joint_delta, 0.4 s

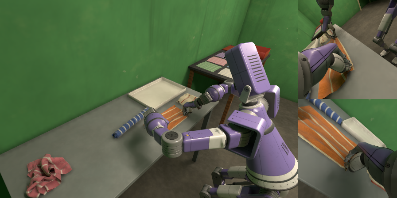R joints 101 45 -86 129 36 -84 81, 471 -91 855, 1 0 -100, 100 6 1, 0, tips 17 47 121, 23 58 125, 4 54 124, -12 52 122. L joints 113 55 -95 91 123 -65 -75, 488 185 856, -1 -1 -100, 16 99 -2, 0, tips 13 -40 124, 22 -46 124, 5 -49 126, -13 -47 122. Torso joints 373. Base. Camera 18 922 1702, 53 -64 -56, -75 -66 5

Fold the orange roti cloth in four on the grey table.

R518499517509523482491500t502521489i497481492m500494497r500499500 L512507515505511486517501t506466483i497516492m500510495r500500500 B500500500
